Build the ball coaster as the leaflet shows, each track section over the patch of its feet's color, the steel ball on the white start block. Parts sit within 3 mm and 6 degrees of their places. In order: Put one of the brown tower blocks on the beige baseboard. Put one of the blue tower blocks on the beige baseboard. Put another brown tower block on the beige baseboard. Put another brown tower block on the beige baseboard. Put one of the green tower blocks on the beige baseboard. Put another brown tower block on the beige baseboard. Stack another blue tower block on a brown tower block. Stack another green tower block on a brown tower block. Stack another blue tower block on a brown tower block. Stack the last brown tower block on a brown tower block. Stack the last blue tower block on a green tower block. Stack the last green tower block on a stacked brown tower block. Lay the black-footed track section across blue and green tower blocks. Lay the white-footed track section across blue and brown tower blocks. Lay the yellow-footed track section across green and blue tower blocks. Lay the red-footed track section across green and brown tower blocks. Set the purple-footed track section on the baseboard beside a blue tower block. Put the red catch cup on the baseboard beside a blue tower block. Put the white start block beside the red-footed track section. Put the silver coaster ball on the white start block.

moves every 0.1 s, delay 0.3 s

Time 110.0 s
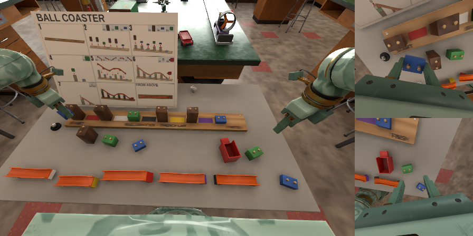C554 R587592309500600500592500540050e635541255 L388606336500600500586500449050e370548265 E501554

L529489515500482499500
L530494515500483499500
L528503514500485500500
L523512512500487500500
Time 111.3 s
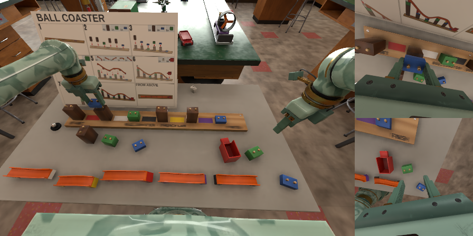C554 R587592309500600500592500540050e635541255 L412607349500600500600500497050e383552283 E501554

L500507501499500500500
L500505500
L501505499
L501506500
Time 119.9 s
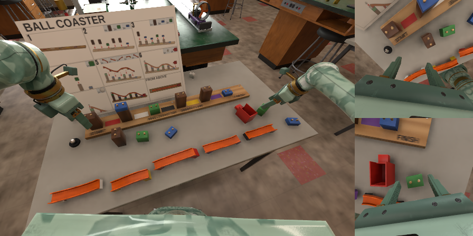C554 R611621364475593528574500567072e618561277 L420592314500600500590500455064e369542263 E501554

R500523499
R500515500
R500508499
hold
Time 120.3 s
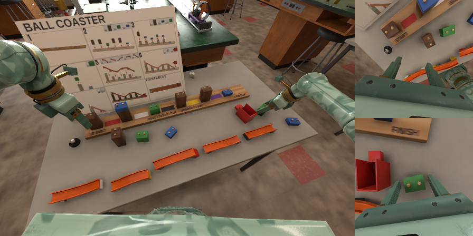C554 R611632364474592529575500566072e615565278 L420592314500600500590500455064e369542263 E501554

hold
R500499500500501500464
hold
hold
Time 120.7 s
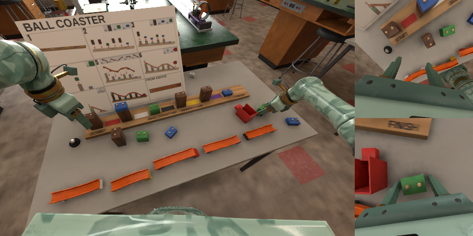C554 R611635364474592529575500566072e613567278 L420592314500600500590500455064e369542263 E501554

hold
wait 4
R499499499
hold
hold
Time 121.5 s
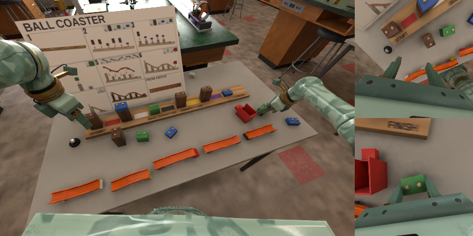C554 R611635364475592529575500566050e614567278 L420592314500600500590500455064e369542263 E501554

hold
R500490500
R499479500
R495467500e513484495
R487458501500501500500e513481495
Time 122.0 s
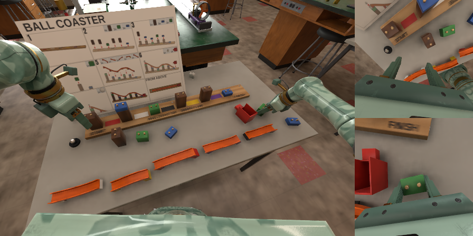C554 R610635363475592529575500566050e614567278 L420592314500600500590500455064e369542263 E501554

R475457502500503500500e510483497
R464462502500504500500
R457469503499505500500
R452475504499506500500
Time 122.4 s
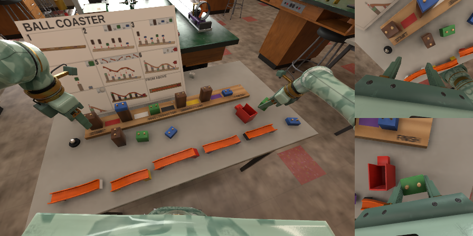C554 R608621364475592530576499565050e619561276 L420591314500600500590500455064e369542263 E501554

R448482504500506500500
R447486504500505500500
R447489504500505500500
R447492504500505500500
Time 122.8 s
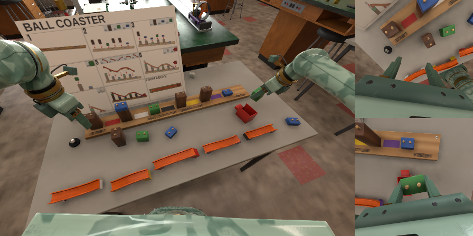C554 R589607365478593531581500559050e619556278 L420591314500600499590500455064e369542263 E501554

R446493504501505501500
R446494503501505500500
R446494503500506500500
R446495503500506500500
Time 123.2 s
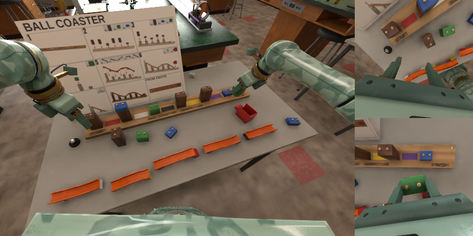C554 R566602367481593532586500552050e611556286 L420591314500600500590500455064e369542263 E501554

R447494504501506500500
R447494503500505500500
R447494503500505500500
R446496503501506500500
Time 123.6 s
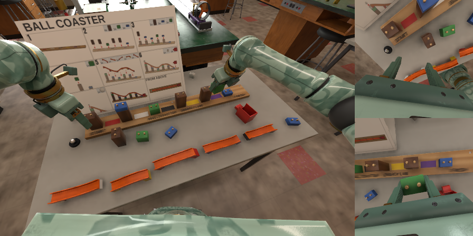C554 R542600369483593534590500544050e598555296 L420591314500600500590500455064e369542263 E501554

R449500503501505500500
R456506502501504500500
R472512502501503500500e473501503
R488516500
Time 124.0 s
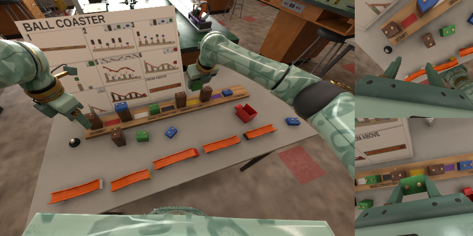C554 R518599370487593535593500536050e579554304 L420591314500600500590500455064e369542263 E501554

R498510500
hold
R501500499
hold
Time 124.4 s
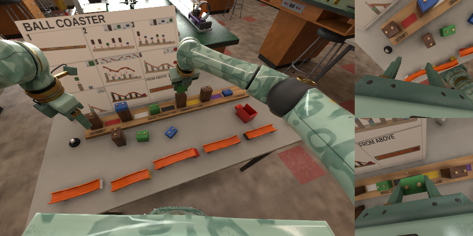C554 R504604371489593536595499531050e566554305 L420591314500600500590500455064e369542263 E501554

hold
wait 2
R500505500500501502500
R500510501500501503500
R500509500
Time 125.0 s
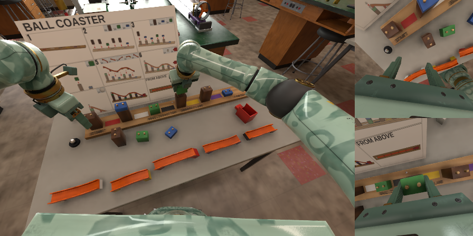C554 R504605371488593536595500532050e566555305 L420591314500600500590500455064e369542263 E501554

R500505500
R500505499
R500505499
R501505499
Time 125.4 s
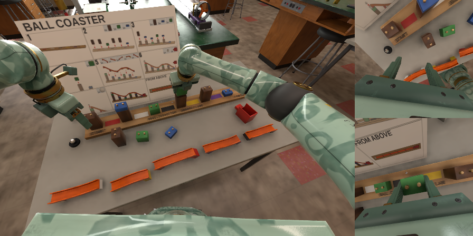C554 R504608371486592536595502531050e566557305 L420591314500600500590500455064e369542263 E501554

R501504500
R500502500
hold
hold
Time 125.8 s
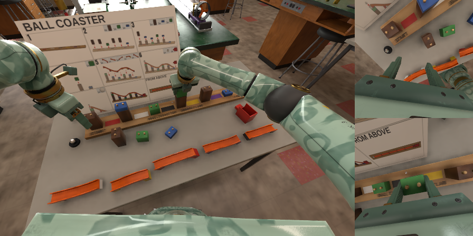C554 R504610371486592536595502531050e566558304 L420591314500600500590500455064e369542263 E501554

R500501500500500500514
hold
hold
hold
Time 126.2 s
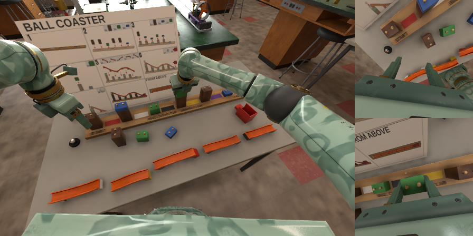C554 R504610371486592536595502531052e566558304 L420591314500600500590500455064e369542263 E501554

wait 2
R500490499
R501479499
R505467499
R511460498
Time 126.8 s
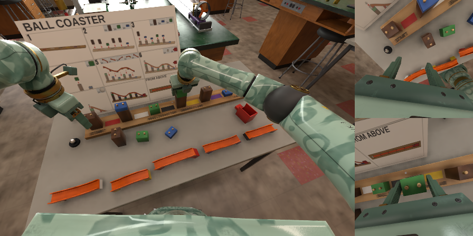C554 R504611371486592536595502531064e566558304 L420591314500600500590500455064e369542263 E501554

R526465495499501500500
R542476492499503500500
R551489491500504500500
R554500490500504500500
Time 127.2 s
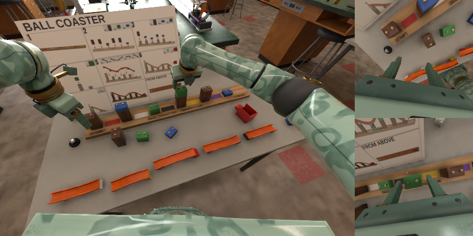C554 R507598371486592536595502531064e570552306 L420591314500600500590500455064e369542263 E501554

R554507490499504500500
R553510490499504500500
R553512490499504500500
R553513490499504499508
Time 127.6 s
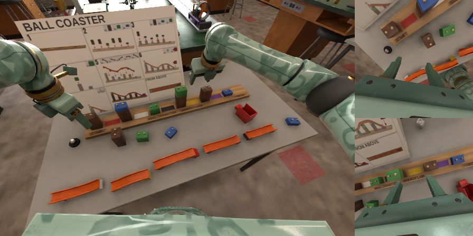C554 R527592367488592537596502526064e589551301 L420591314500600500590500455064e369542263 E501554

R553513490499504499500
R552513489499504500500
R552512489500504500500
R553512490500504499500
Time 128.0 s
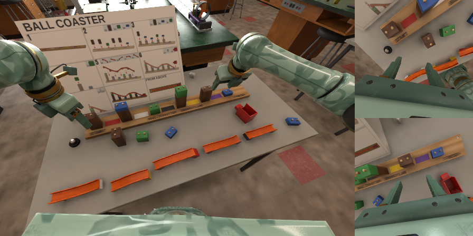C554 R551597363491592537598502520065e606553291 L420591314500600500590500455064e369542263 E501554

R552512490499504499500e523496474
R552512490499504500500e521495474
R552512490500504500500
R552512490500504500500
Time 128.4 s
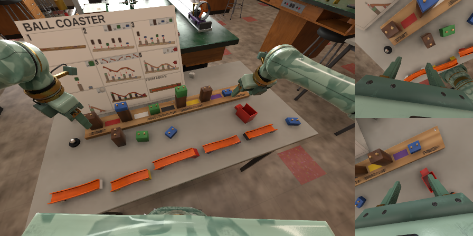C554 R574602359493592538599501514072e619554279 L420591314500600500590500455064e369542263 E501554

R553512490500504499500
R552512490500504499500
R552512489500504500500
R552512489500504500500
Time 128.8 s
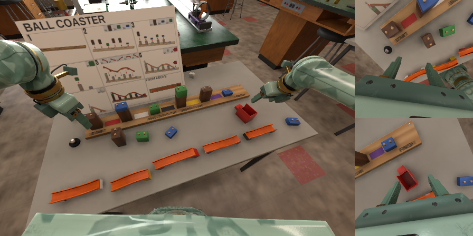C554 R597608355496593537600501508072e627553268 L420592314500600500590500455064e369542263 E501554

R552512490500504500500
R551512490500504500500
R547516490500504499500
R541520492500504499500
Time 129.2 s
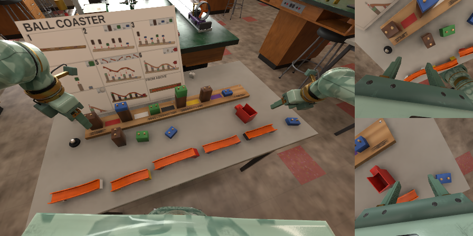C554 R621614350498593537600501503072e632552259 L420592314500600500590500455064e369542263 E501554

R525520495
R511518497
R503511499
hold
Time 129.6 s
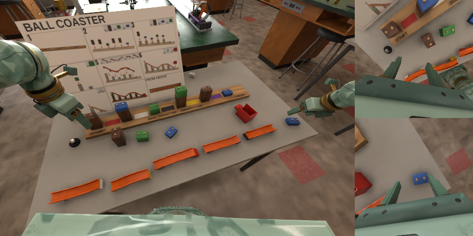C554 R641621346501593537600501497072e633553256 L420591314500600500590500455064e369542263 E501554

hold
hold
hold
R499504500
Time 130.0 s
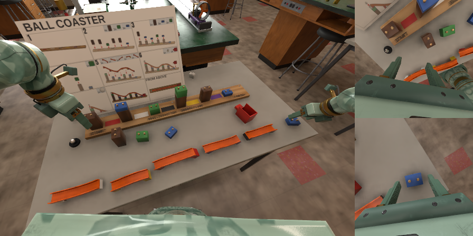C554 R644626346501593537600500496072e632555257 L420592314500600500590500455064e369542263 E501554

R498510501
R498515501
R499517501501500500500
R500515500
R500510499
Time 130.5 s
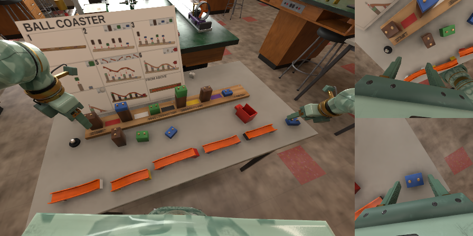C554 R644628346501593537600500496072e631556258 L420592314500600500590500455064e369542263 E501554

R499505499
hold
R500500500
R500500500500499500464
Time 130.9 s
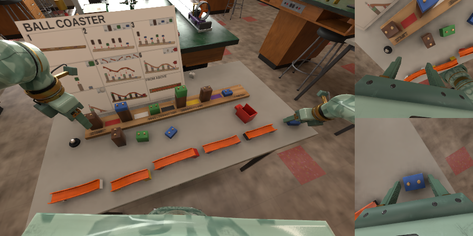C554 R644635346501593538600500496072e630559259 L420592314500600500590500455064e369542263 E501554

hold
hold
hold
hold
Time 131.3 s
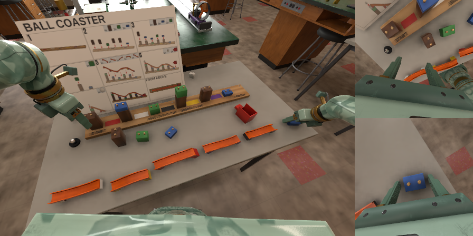C554 R644635346501593538600500497070e629560259 L420592314500600500590500455064e369542263 E501554

hold
R500491500e503492499
R498481501
R485475505500499500500
R471474509500497500500
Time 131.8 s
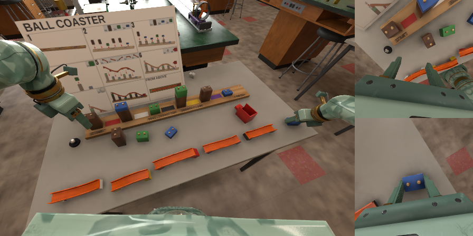C554 R644635346501593538600500497049e629560259 L420592314500600500590500455064e369542263 E501554

R460478513500496500500
R454482516500495500500
R451485517500495500500
R451487516500495500500
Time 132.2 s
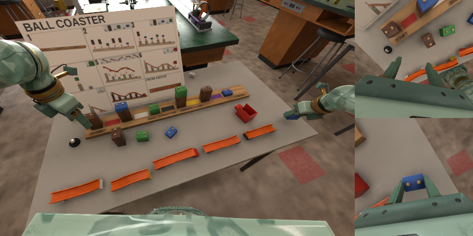C554 R635624349500592538600500500050e631555259 L420591314500600500590500455064e369542263 E501554

R451487516500495500500
R451486516500495500500
R450486517500495501500
R450486517500495501500
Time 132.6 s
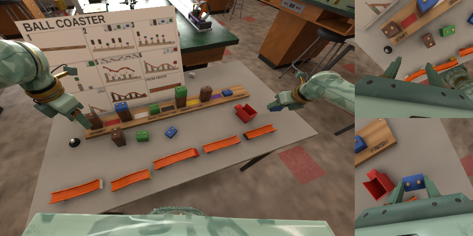C554 R613618356498593538600500507050e628555265 L420591314500600500590500455064e369542263 E501554

R451486516500495500500e481498526
R451486516500496499500
R451486516500496500500
R451487516500495500500
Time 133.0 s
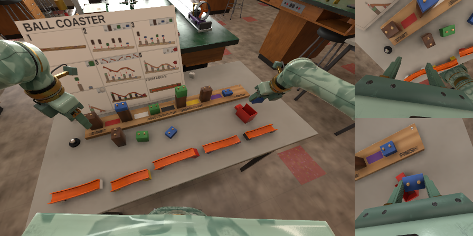C554 R591612364494593537599500515050e621557275 L420591314500600500590500455064e369542263 E501554

R451487516500495500500
R451486516501495500500
R451486515501495500500
R452487515500495500500
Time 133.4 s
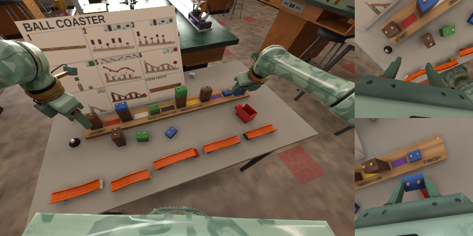C554 R569607371492593536598500522050e611556287 L420591314500600500590500455064e369542263 E501554

R453492515500496500500
R458499513501496500500
R474508508
R490514503
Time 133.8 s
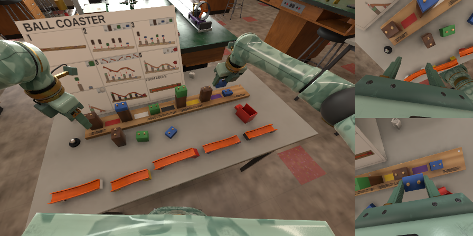C554 R548601378489593535596500529050e595554298 L420591314500600500590500455064e369542263 E501554

R498510500
R500503500
hold
hold
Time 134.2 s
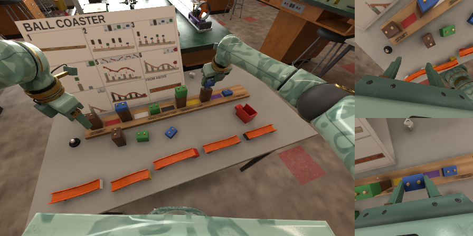C554 R538605381488593536595500531050e584555302 L420592314500600500590500455064e369542263 E501554

R501500499
hold
hold
hold
R500504500499500500500
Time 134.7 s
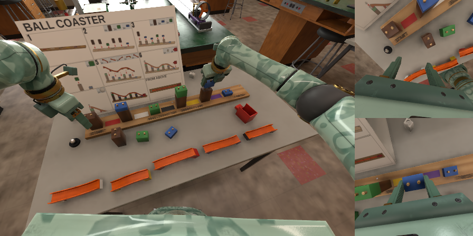C554 R538606382488593536595500531050e584556302 L420592314500600500590500455064e369542263 E501554

R501508501499501500500
R500508500
R500505500
R500504500
